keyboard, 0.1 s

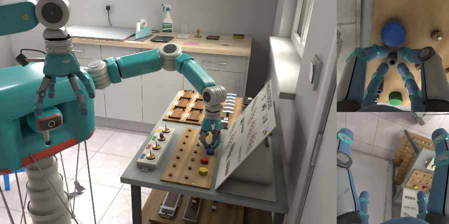R -244 293 679, 0 100 0, 67 0 75, 126, tips 0 -73 123, 72 0 123, 0 72 123, -72 0 123. L 175 625 1037, -1 100 0, -72 0 -69, 23, tips 0 18 123, 18 0 123, 0 -19 123, -19 0 123. Base. Camera 1450, 1 42 91, 100 -2 0

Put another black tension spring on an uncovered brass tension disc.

L> x7 index -1 0 0 middle 0 1 0 ring 1 0 0
